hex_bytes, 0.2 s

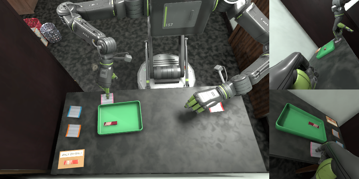R -178 717 376, 3 100 6, -34 6 -94, 67, tips 15 -8 124, 15 104 124, 6 44 75, -10 40 66, -21 39 60. L 175 694 254, -56 80 -20, 76 60 26, 0, tips 21 -44 80, 18 -48 125, 6 -43 74, -10 -40 67, -22 -39 60. Base. Camera 1512, -8 89 45, 100 9 0

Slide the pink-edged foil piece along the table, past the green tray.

92475C8128008008004F680080080080C7F2808800800800800800800800800800800800800800800800FFF800800800800800800800800800800800800800800800800800800
